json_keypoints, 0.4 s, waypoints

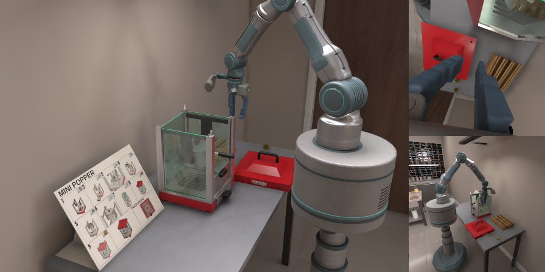R 546 -77 306, 1 1 -100, 96 26 1, 30. Base. Camera -487 1380 959, 59 -71 -39, -77 -64 0
{"arm": {"points": [544.7, -79.1, 425.6, 521.5, -84.1, 305.4, 569.7, -70.9, 305.9]}, "base": [0.0, 0.0, 0.000]}

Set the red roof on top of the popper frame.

{"arm": {"points": [525.0, -118.0, 382.2, 502.0, -109.7, 262.1, 549.6, -125.1, 262.3]}, "base": [-0.4, 1.0, 0.000]}
